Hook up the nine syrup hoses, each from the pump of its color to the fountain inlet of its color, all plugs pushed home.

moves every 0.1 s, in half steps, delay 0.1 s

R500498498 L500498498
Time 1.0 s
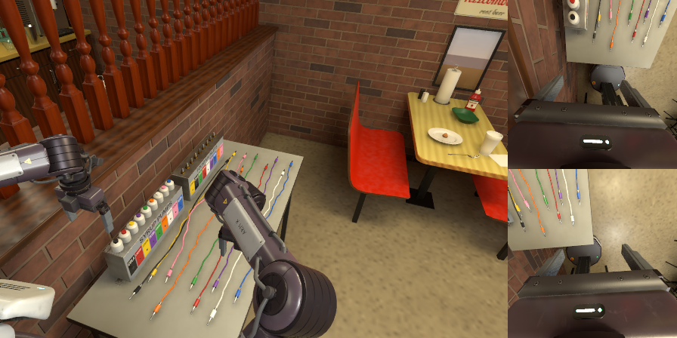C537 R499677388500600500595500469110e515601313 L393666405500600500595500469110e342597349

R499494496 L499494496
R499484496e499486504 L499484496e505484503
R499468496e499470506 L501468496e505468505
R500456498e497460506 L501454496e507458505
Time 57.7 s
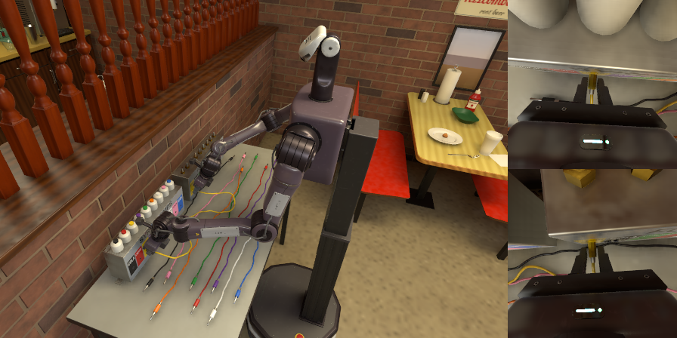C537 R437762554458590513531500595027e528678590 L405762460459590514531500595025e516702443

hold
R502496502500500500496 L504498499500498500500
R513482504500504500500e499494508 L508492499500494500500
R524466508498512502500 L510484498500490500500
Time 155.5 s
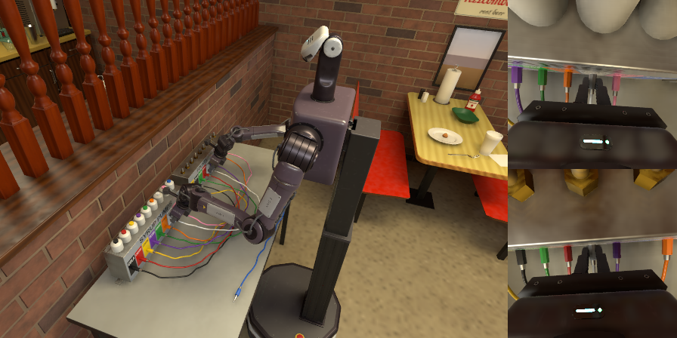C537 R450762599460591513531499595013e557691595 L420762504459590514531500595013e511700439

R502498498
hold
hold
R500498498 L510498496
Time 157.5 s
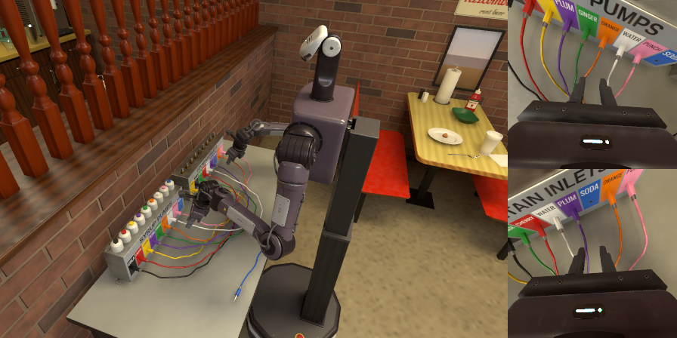C537 R479750604467591527563500578027e583692595 L441750486457590499496500600027e527698420

R605494533500538500500e577486485 L569494426500466498500
R605498533500536500500e574480484 L567496426500464500500
R603500534500536500500e572476482 L567500426500464500500
R601502534500536500500e568472481 L566504424500466500500
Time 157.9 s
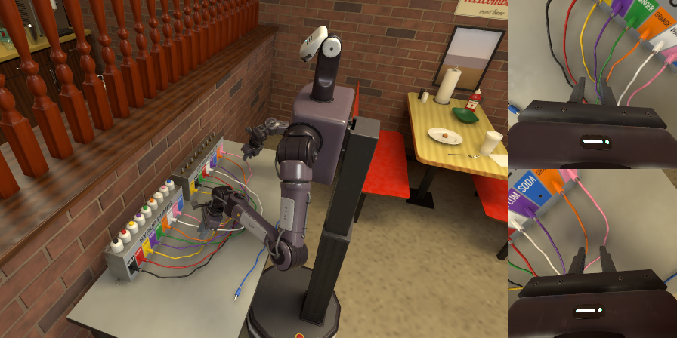C537 R502748611476591535582500557027e602688591 L456748469459590488470499595027e533691405

R601506534500536498500e565472479 L566506424498466498500
R601508536502538498500 L566506424498464498500
R601510536502536500500 L565510426500464500500
R601512536500536500500 L565512426500466500500
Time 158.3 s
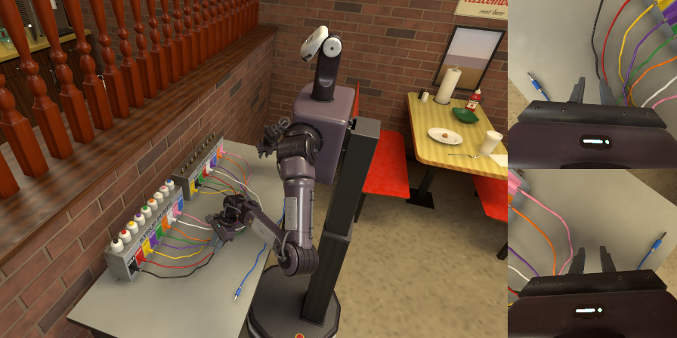C537 R525750619487591540595500532027e616682587 L470749453464590477445500584027e537679392

R601514536500536500500 L565514424500466500500
R601518536500536500500 L565518424500464500500
R599522534500536500500e534476474 L563524427500464500500
R590528532500538500500e523482478 L556530432498466498500e561482502
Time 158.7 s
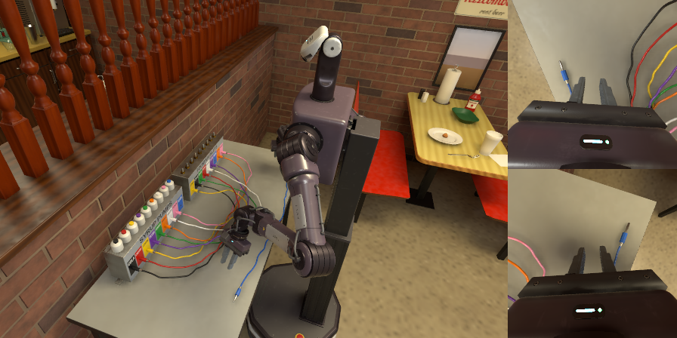C537 R547753627498591542600500505027e627675579 L485753436472591469425499566027e546670386

R578532530502538500500e513496478 L549534441498466498500e559494515
R554534521502536500500e496512478 L532534460500466500500
R533530513500532500500e487524484 L518530477500468500500
R513518504500520500500e487518492 L506516489500480500500
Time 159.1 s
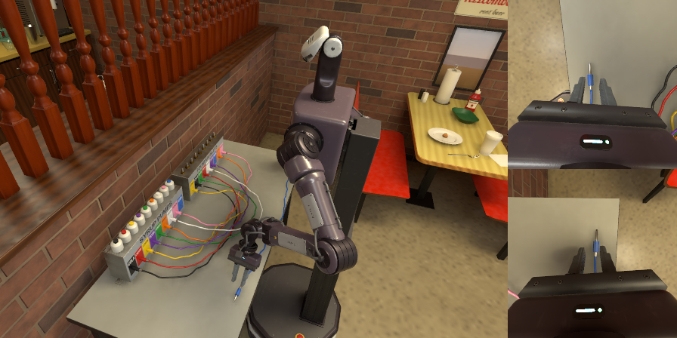C537 R564760633510591541597500476027e630674574 L495760424481591462410500544027e560670390

Re494506499 L502506498
hold
R500498498500500500500
hold
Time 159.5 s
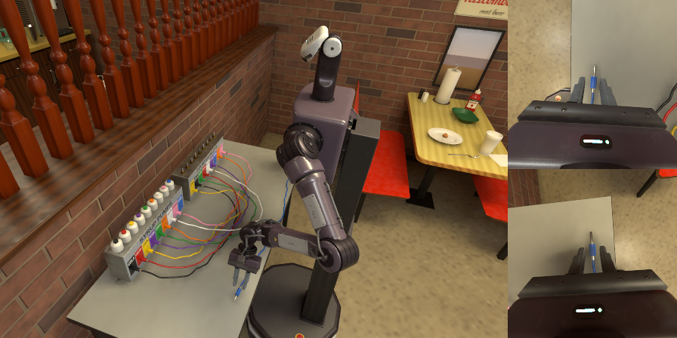C537 R565762634513591540595500468027e629677573 L496762423485591461407500536027e562672392

hold
hold
L498500500
L494500501
L494500501
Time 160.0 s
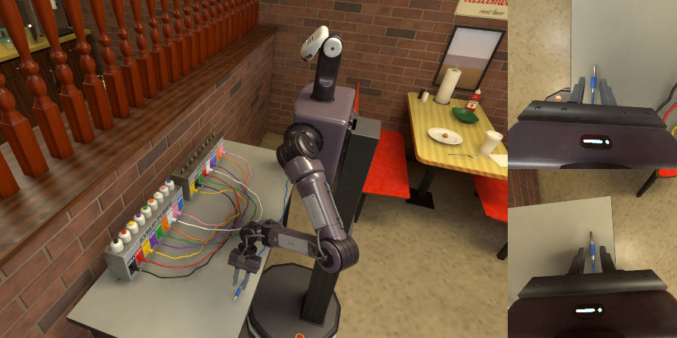C537 R565762634513591540595500468027e629677573 L496762423485591461407500536027e562672392

hold
hold
R500504500 L500504500
R500522500 L501522504500498500500
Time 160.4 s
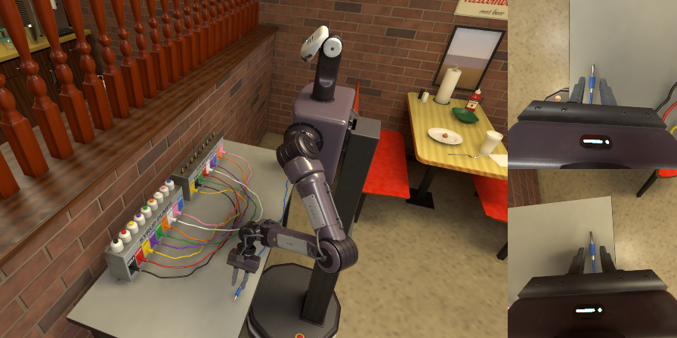C537 R565762634513591540595500468027e629677573 L495762423485591461407500536027e561673393

R500540500 L501540508
R500542502 L501542506500498500500
R500534500 L501536504
R500524498 L500526502
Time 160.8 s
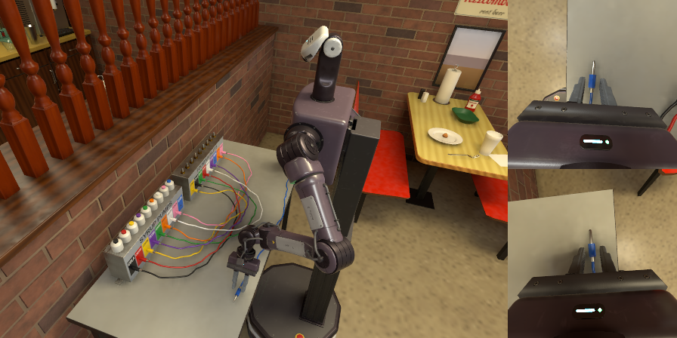C537 R565769634513591540595500468027e628677577 L495769424485591460406500535027e560677395

R500516498 L502518500
R500508500 L502510498
hold
hold
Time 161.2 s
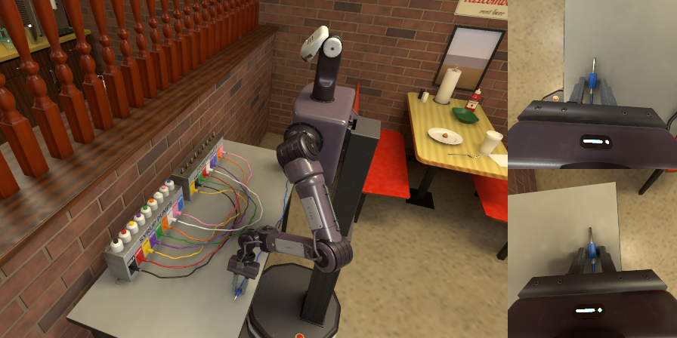C537 R565774634513591540595500468027e626677578 L495774425485591461406500535027e561679397

R502500500500500500473 L500500498500500500473
hold
hold
hold
R498500500
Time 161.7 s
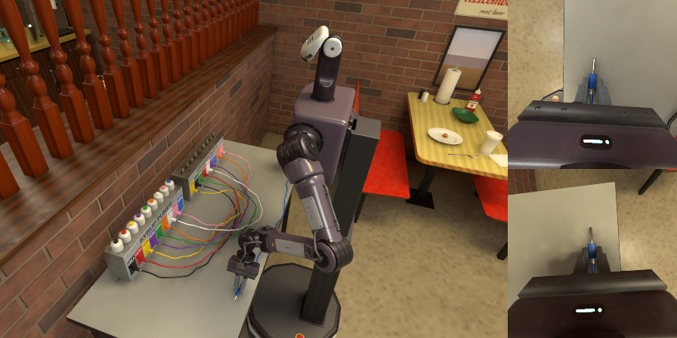C537 R565774634513591540595500468014e626677578 L495774424485591461406500535014e561679397

hold
R498498500500498500500 L498496502
R490486502500494500500e501494508 L491482506500504500500
R480470501500490500500 L482466511500510500500
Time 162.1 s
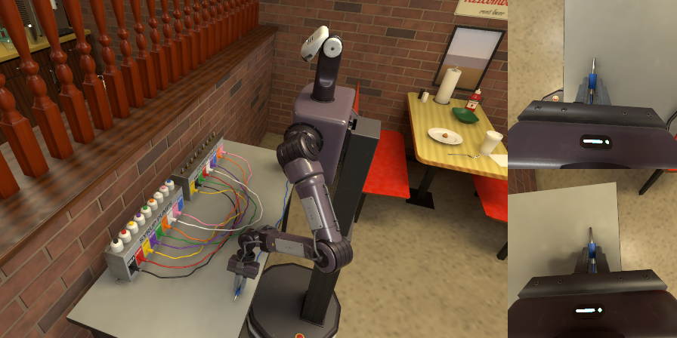C537 R565773634513591540595500469013e626677578 L495773425485591461406500535013e560679397

R465456500500478500500 L470454527500520500500
R453448498500468500500 L459446545500530500500
R438448492500464500500 L453448560500536500500
R427452488500464500500e486502523 L451454573500536500500
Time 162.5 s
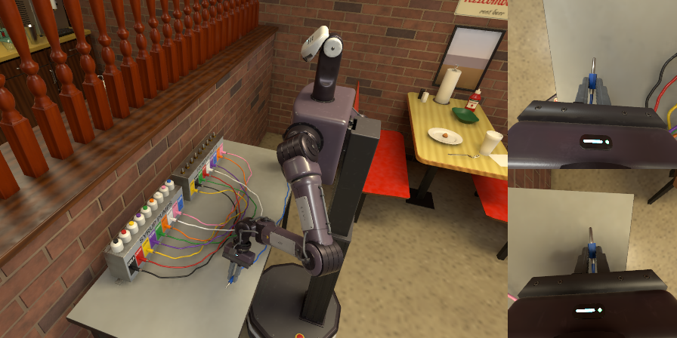C537 R556763634505591542599500487013e627675580 L487762433478591464414500551013e552676392

R420460485500464500500 L453462581500534500500
R418466483500464500500 L454470587500534500500
R418472481500464500500 L456476590502536500500
R416478480500464500500 L456480592502536500500
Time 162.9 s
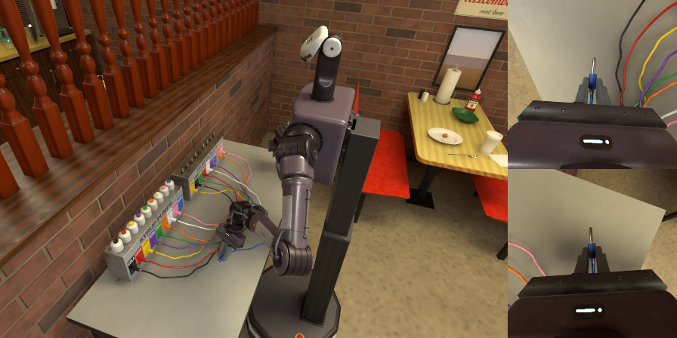C537 R538755631494591542599500515013e623677585 L477755451469590470431500572013e532678391

R415482476500464500500e454518530 L457484594502536500500
R417486475500464500500e453516532 L456488592500536500500
R415490476500464500500e450518529 L457492594502534500500
R415496474498464500500e445520525 L459496594502534500500
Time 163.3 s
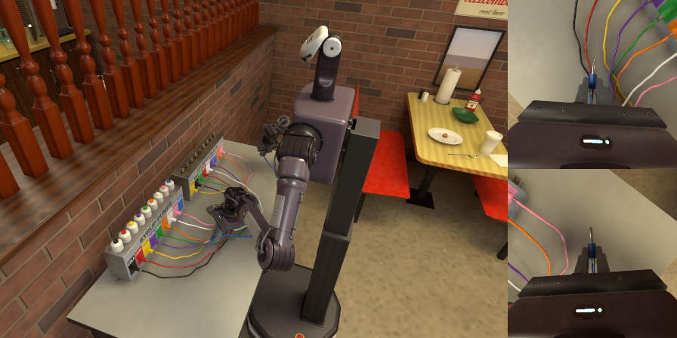C537 R519752626483590539591499541013e613681592 L467752472463590480453501589013e522685400

R415498474498464502500 L458498592502536500500
R417500475500464502500 L458502592500536500500
R417504475500464500500 L458504590500536500500
R415508476500464500500 L456508590502536500500
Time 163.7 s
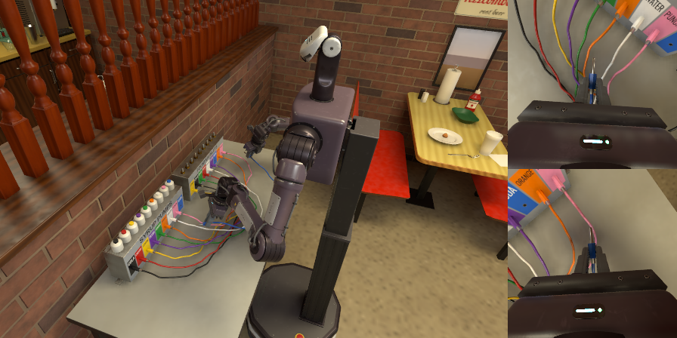C537 R500752621473591533576500565013e601684597 L457752493459591490479501598013e517694414

R415514476500464500500 L454514589502534500500
R417520477500464500500 L454518587502534502500
R424524484498464502500 L454524577502536502500e476508563
R433528489498464502500 L458530564502536500500
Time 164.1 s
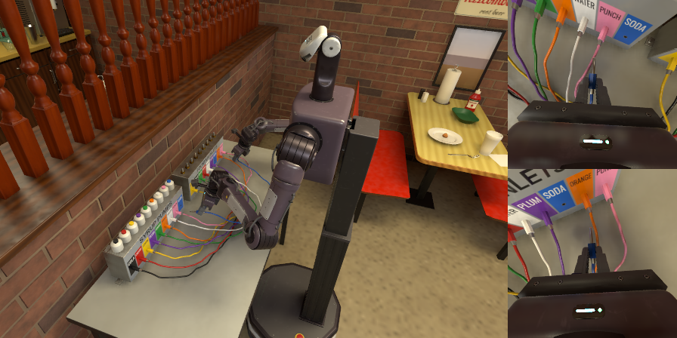C537 R481756617465591524555499583013e586687600 L447756513458591502506500600013e513699430

R452526494500464502500 L464530542502536500500
R471520497500466500500 L475524522500532500500
R490510500500478500500 L489514506500520500500
R500502498
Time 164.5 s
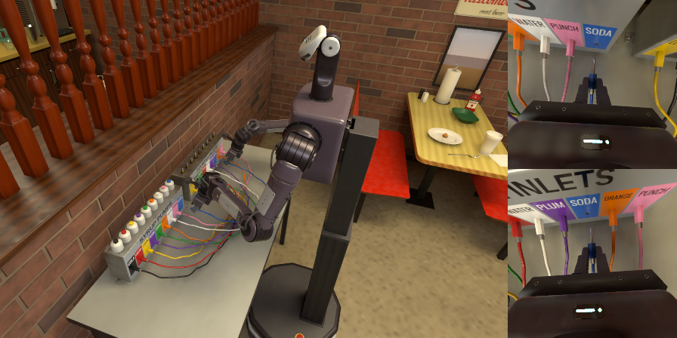C537 R471762616460591514532500595013e577687602 L440762521460591512530501595013e510699438

hold
L502498498
hold
hold
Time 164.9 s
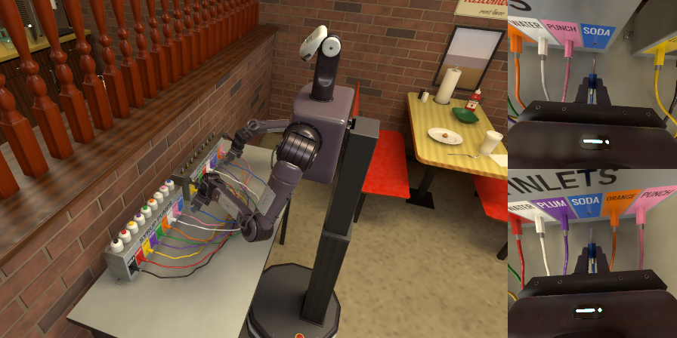C537 R471762616460591513531500595013e576687602 L440762521460591513531500595013e510699438

L501498496
hold
hold
hold
R484496503 L486496502
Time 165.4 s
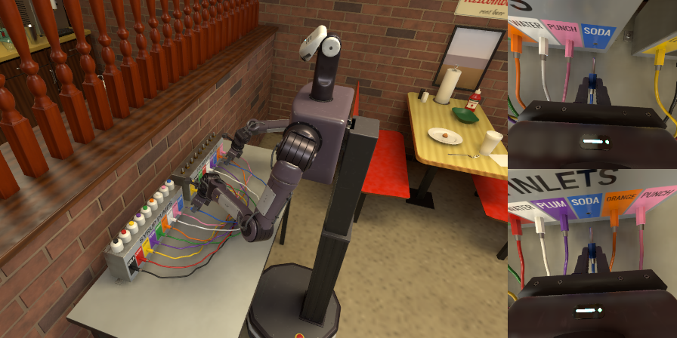C537 R471762616460591513531500595013e576687602 L440762521460591513531500595013e510699438

R469492507 L471494509
R469494507 L471494509
R477498506 L479498506
R482496503 L483498505502500502500
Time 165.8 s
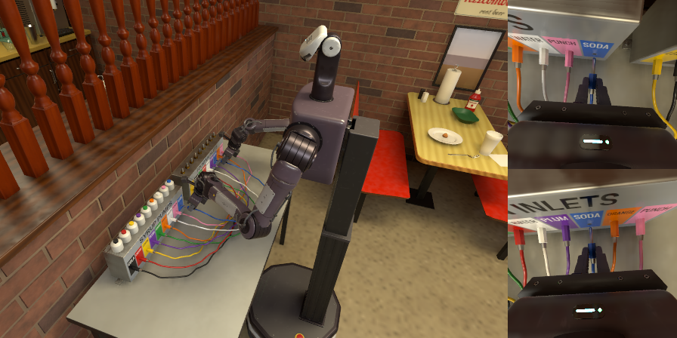C537 R466762618460591513531500595013e571687602 L435761523460591513531500595013e508699442

R483494505 L480496503
R475496508503500504500 L475496506501500504500
R467494509503500506500 L469496509501500506500
R465494510503502506500 L465494510503500506500
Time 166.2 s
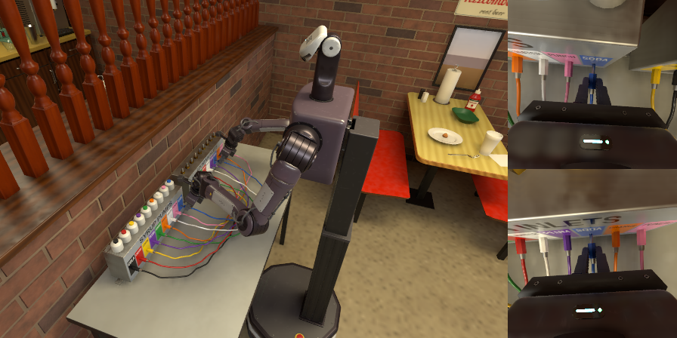C537 R462762619460591513531500595013e567687601 L431761524460591513531500595013e505698444

R465492510501502506500 L465492510503500506500
R467492511501502508500 L465492510
R469492511 L465492512
R471492509
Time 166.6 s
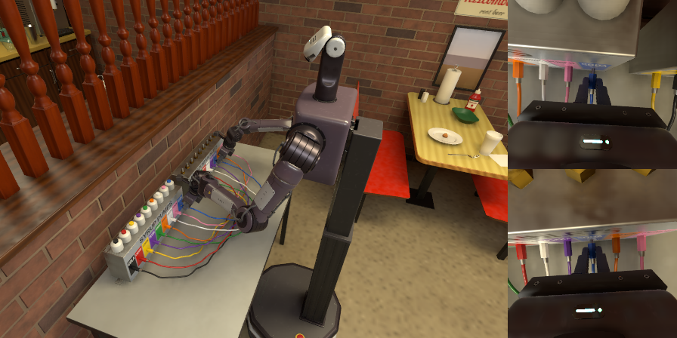C537 R460762620460590513531500595013e563687600 L429762525459591512532501595013e504697447

R471490509 L467492510
L467492510505500507500
R475490508
R475490508 L469492509
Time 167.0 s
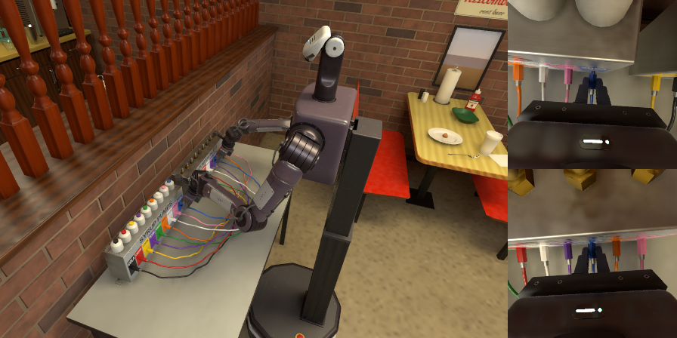C537 R458762620459590514531499595013e562687600 L428761525459590512532501595013e503697448

R473490509 L469492509
L469492509
R473490509 L469490509
R471490509502502510500 L467490510506498509500
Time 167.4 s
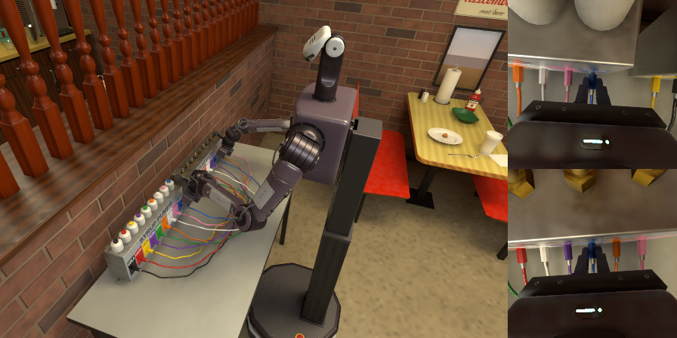C537 R458762620459590514531500595013e561687600 L428761525459590512532501595013e503697448

R469490509
L467490510
R467490511 L467490510
L467490510
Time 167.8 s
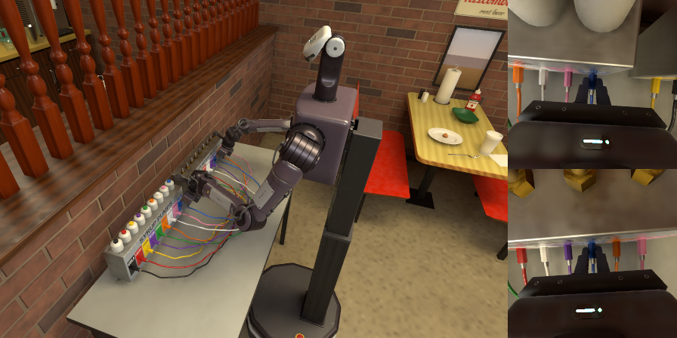C537 R458762620459590514531500595013e561687600 L427761525458590513532501595013e502697448

R465488512 L465490510
R463488512 L465490512505500507500
L465490512
R462488512 L465490512
R460488513 L465490512
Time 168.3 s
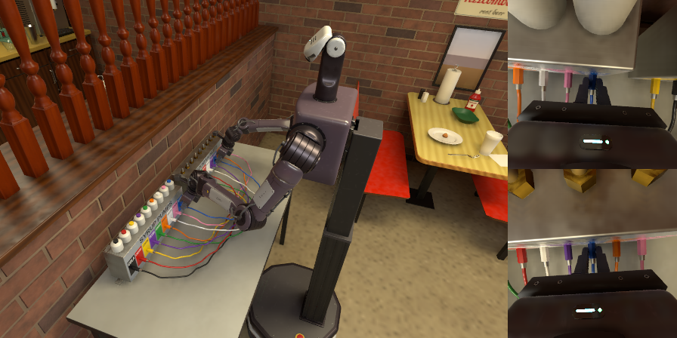C537 R458762620459590513531500595013e561687600 L427761526458590513532501595013e502696449

L465490512
R458488513 L463490512
hold
R462490512 L467492510
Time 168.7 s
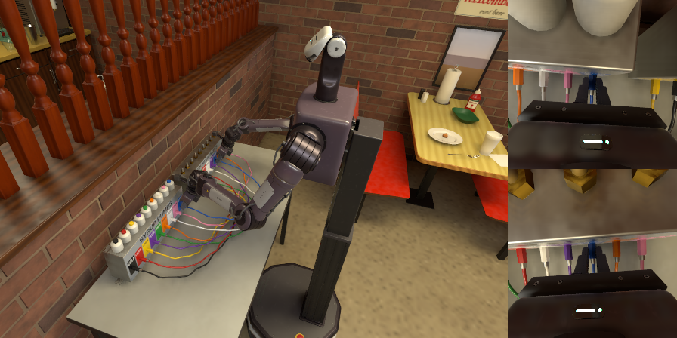C537 R458762620460591513531500595013e560687600 L426761526458590513532501595013e502696449

R483494507501502506500 L488496504505498503500
R502496500500502502500 L508500497502498498500
R506498499500500502500 L511500494
R504498497500500502500
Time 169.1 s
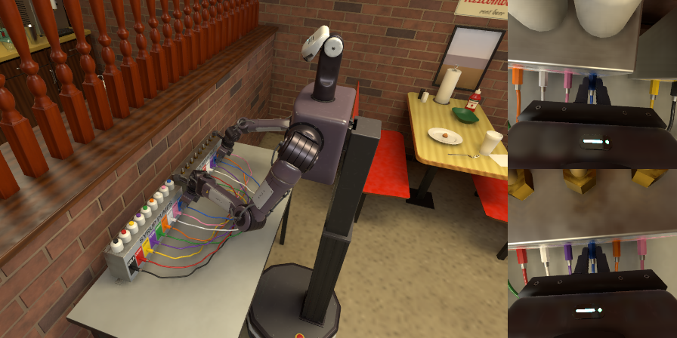C537 R458762620460591513531500595013e562687600 L426761526459590513531500595013e503697448

hold
L507500495500500498500
hold
hold
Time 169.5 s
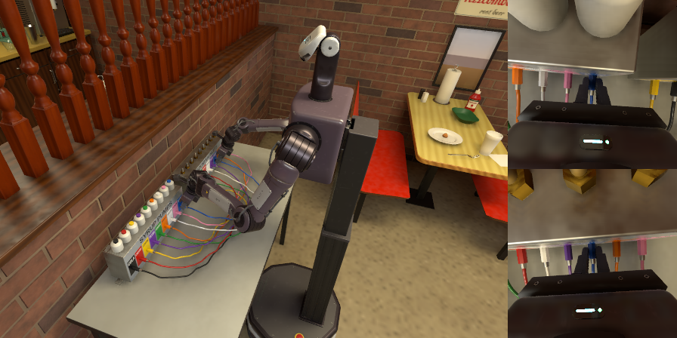C537 R458762620460591513531500595013e563687601 L426761526459590513531500595013e503697447

R502498498 L505500495500500500500
R500498498500500500514 L502500498500500500514
L500498498
hold
